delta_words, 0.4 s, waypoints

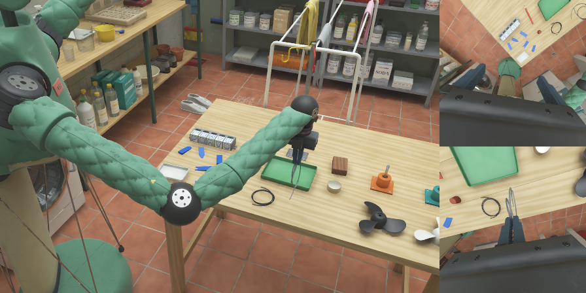R 273 843 1089, 1 100 0, 91 0 -42, 4. L -98 412 1413, 0 100 0, 23 0 -97, 110. Camera 1850, 0 59 81, 100 -1 0

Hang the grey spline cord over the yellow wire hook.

R left 65 up 113 away 77 ccw 12 close 4 L right 0 tipaway 0
